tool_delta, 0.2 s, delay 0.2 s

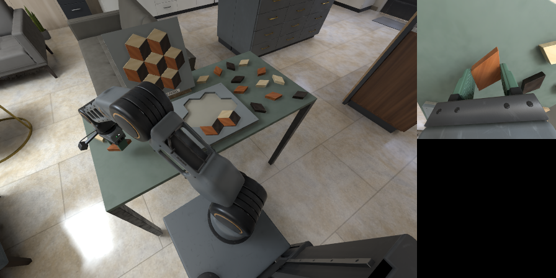R -388 617 411, -1 100 -1, -87 -1 49, 51. Base. Camera 1530, 0 82 57, 100 0 0

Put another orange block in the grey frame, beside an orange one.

R424450492500499533496 B500500500
